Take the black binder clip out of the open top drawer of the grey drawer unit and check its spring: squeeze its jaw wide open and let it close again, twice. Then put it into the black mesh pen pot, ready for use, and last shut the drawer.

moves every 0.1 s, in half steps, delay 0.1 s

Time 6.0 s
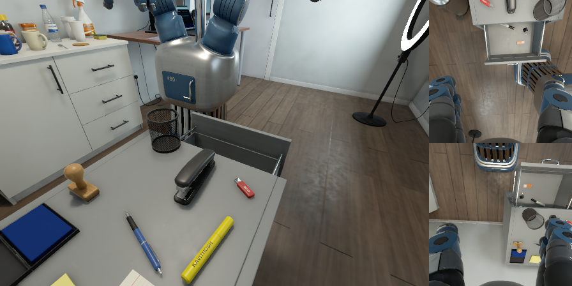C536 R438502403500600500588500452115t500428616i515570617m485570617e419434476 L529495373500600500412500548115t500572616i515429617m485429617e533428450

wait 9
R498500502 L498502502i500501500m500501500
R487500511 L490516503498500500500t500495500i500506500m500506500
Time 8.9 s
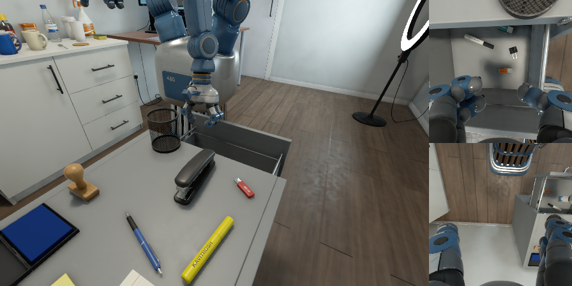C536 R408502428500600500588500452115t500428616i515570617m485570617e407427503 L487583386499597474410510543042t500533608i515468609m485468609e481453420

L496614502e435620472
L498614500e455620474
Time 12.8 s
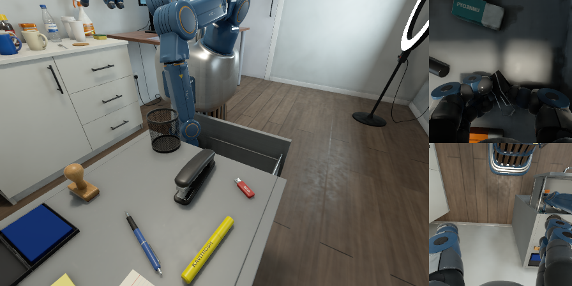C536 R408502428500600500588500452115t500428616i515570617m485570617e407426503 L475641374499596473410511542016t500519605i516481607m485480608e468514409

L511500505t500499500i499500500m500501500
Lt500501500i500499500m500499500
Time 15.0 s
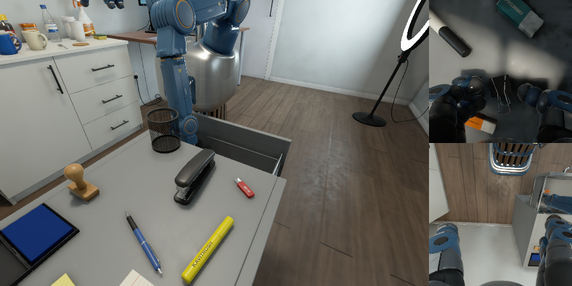C536 R408502428500600500588500452115t500428616i515570617m485570617e407426503 L477637373509596474401510505042t500534608i515469609m485469609e467511410

hold
hold
L502508498500504500500
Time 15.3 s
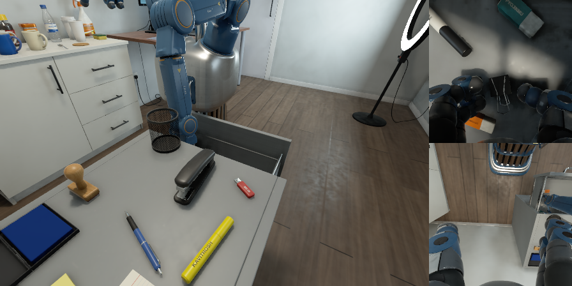C536 R408502428500600500588500452115t500428616i515570617m485570617e407426503 L477637373509596474401510505042t500533608i515469609m485469609e466511410

L502514498500506500500
L502518498500506500500
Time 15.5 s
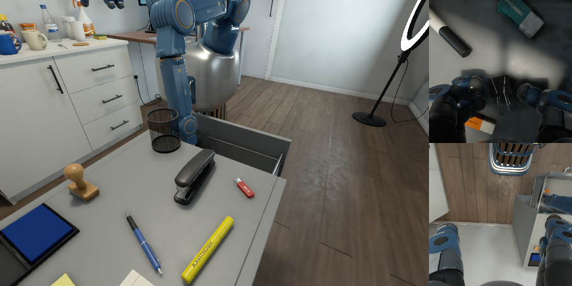C536 R408502428500600500588500452115t500428616i515570617m485570617e407426503 L477638373509596474401510506042t500533608i515469609m485469609e467512410

L500516498500506500500
L500510500
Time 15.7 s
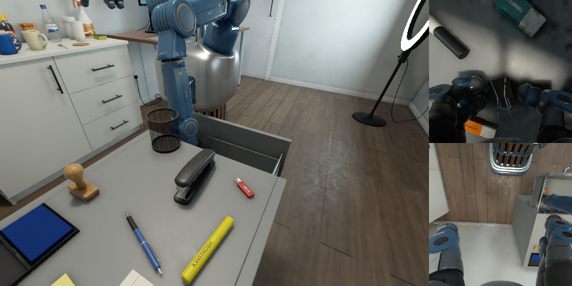C536 R408502428500600500588500452115t500428616i515570617m485570617e407426503 L477640373508596474401510508042t500533608i515469609m485469609e467514410

Lt500496501i500505500m500506500
L504506500502502498500t500491501i500511500m500511500
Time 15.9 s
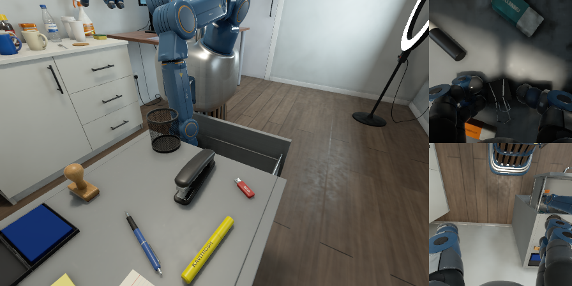C536 R408502429500600500588500452115t500428616i515570617m485570617e407426503 L477640372507596474401510510040t500532607i515469609m485469609e468514410

Li500509501m500509500
L506506501500500498500t500499500i500501499m500502499
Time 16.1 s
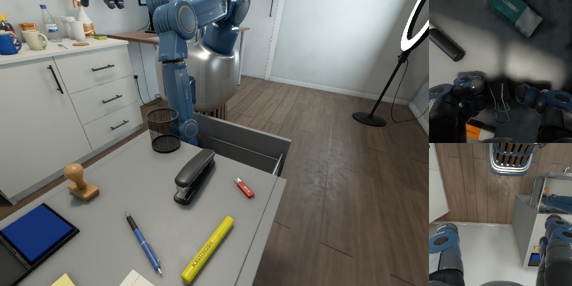C536 R408502428500600500588500452115t500428616i515570617m485570617e407426503 L477640372507596474401510510033t500529607i515472609m485473610e468514409

Lt500498499i500502498m500503498
Lt500495497i500504497m501506496
